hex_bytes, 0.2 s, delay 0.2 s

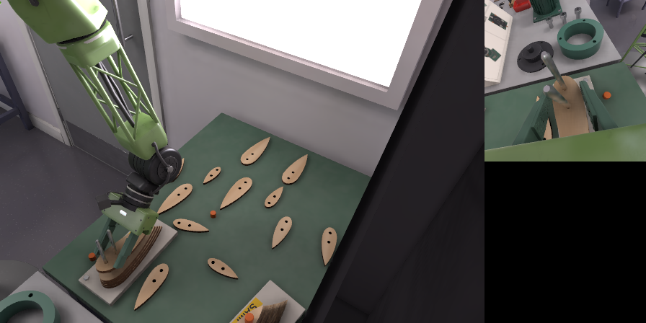R -264 740 433, -40 67 -63, -84 0 54, 50. Camera 827, 3 70 71, 100 -4 0

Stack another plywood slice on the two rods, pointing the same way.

79A8008578077A48048DD
